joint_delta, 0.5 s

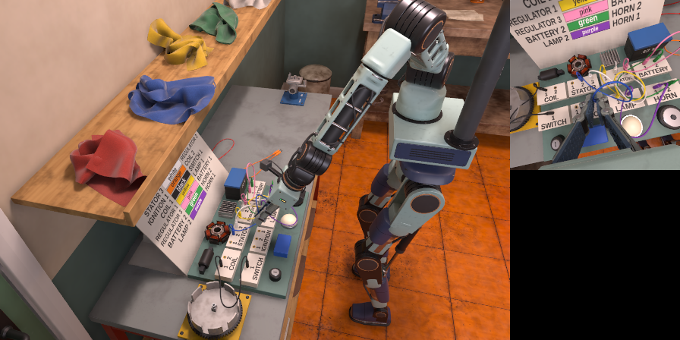R joints -71 48 -20 104 -38 18 95, 441 401 902, 49 0 -87, 0 -100 0, 8. Torso joints 434. Base. Camera 244 1104 1721, 21 -72 -66, -97 -25 -3

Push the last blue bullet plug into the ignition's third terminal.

R489516490501500487513492 B500500500
